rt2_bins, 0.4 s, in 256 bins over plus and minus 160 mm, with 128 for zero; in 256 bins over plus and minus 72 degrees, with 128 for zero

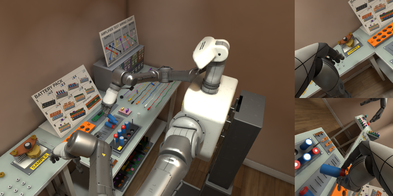R 569 6 165, 26 8 -96, -19 98 3, 8, tips 16 34 134, 16 69 135, 7 48 68, -11 47 60. L 464 401 247, 0 0 -100, -100 0 0, 104, tips 9 10 133, 25 -112 135, 7 -113 135, -11 -113 131. Base. Camera -19 739 1013, 33 -71 -62, -89 -46 5

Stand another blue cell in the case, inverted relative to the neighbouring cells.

0 81 130 129 135 101 138 255 128 128 128 128 128 128 128 128 128 128 128 128 128 128 128 128 128 128 0 128 128 128 128 128 128 128 128 128 128 128 128 128 128 128
